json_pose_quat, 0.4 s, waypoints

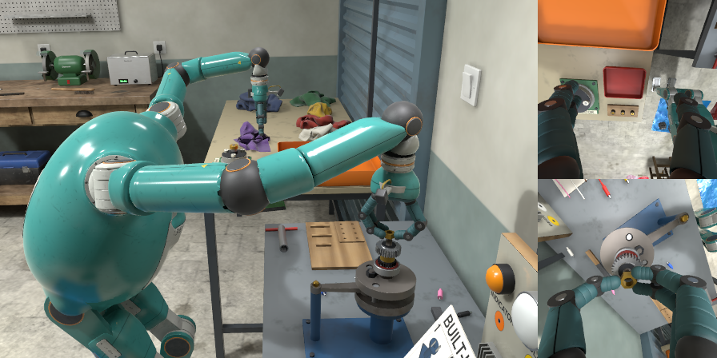R 621 -321 256, -2 1 -100, -86 51 2, 13, tips 0 -17 129, 12 13 131, -12 14 131. L 362 499 252, 1 0 -100, 0 -100 0, 126, tips 0 75 145, 12 -74 147, -12 -74 147. Base. Camera 392 -1140 726, -1 92 -38, 100 0 -2
{"right": {"position": [0.621, -0.321, 0.256], "rotation": [0.006, 0.497, -0.868, -0.008], "gripper": 0.013, "thumb": [0.000, -0.017, 0.129], "index": [0.012, 0.013, 0.131], "middle": [-0.012, 0.014, 0.131]}, "left": {"position": [0.362, 0.499, 0.252], "rotation": [0.002, 1.000, 0.001, 0.004], "gripper": 0.126, "thumb": [0.000, 0.075, 0.145], "index": [0.012, -0.074, 0.147], "middle": [-0.012, -0.074, 0.147]}, "base": [0.000, 0.000, 0.000]}

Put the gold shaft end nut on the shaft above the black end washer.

{"right": {"position": [0.621, -0.321, 0.250], "gripper": 0.000, "thumb": [0.000, -0.015, 0.129], "index": [0.012, 0.011, 0.129], "middle": [-0.012, 0.011, 0.129]}, "left": {"rotation": [0.000, 1.000, 0.001, 0.000]}}
